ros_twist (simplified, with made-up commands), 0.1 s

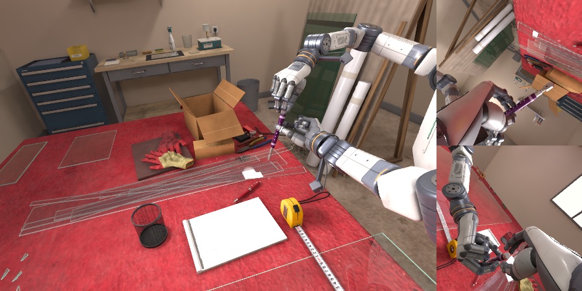R 450 97 291, 17 29 -94, 20 92 32, 23, tips 15 28 124, 23 65 126, 6 66 125, -10 40 66, -21 39 60. L 452 116 239, 98 -17 13, 12 94 33, 10, tips 14 -34 124, 24 -59 125, 6 -59 125, -10 -43 56, -22 -42 51. Camera 266 737 579, 48 -70 -53, -85 -51 -9

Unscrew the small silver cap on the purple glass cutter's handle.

right_twist: {linear: {x: -0.003, y: -0.017, z: -0.012}, angular: {x: 0.09, y: 0.12, z: -0.69}}
right_gripper: {position: 0.023}
right_thumb: {thumb_x: 0.000, thumb_y: 0.000, thumb_z: 0.000}
right_index: {index_x: 0.000, index_y: 0.000, index_z: 0.000}
right_middle: {middle_x: 0.000, middle_y: 0.000, middle_z: 0.000}
right_ring: {ring_x: 0.000, ring_y: 0.000, ring_z: 0.000}
right_little: {little_x: 0.000, little_y: 0.000, little_z: 0.000}
left_twist: {linear: {x: -0.006, y: -0.016, z: -0.006}, angular: {x: 0.00, y: 0.00, z: 0.00}}
left_gripper: {position: 0.000}
left_thumb: {thumb_x: 0.000, thumb_y: 0.000, thumb_z: 0.000}
left_index: {index_x: 0.000, index_y: 0.000, index_z: 0.000}
left_middle: {middle_x: 0.000, middle_y: 0.000, middle_z: 0.000}
left_ring: {ring_x: 0.000, ring_y: 0.000, ring_z: 0.000}
left_little: {little_x: 0.000, little_y: 0.000, little_z: 0.000}
